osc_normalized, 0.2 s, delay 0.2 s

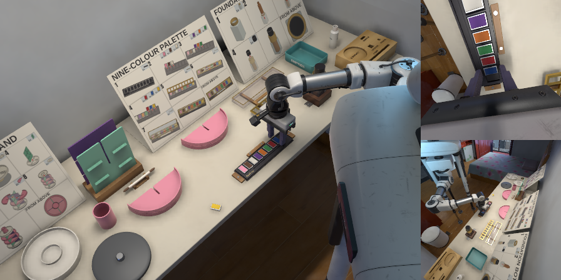R 578 289 806, 0 1 -100, 70 72 0, 39. Base. Camera -369 347 1909, 65 11 -75, 4 -99 -11

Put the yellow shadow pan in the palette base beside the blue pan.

[-0.197, 0.158, 0.053, 0.001, 0.000, 0.107, 0.29, 0.000, 0.000, 0.000]
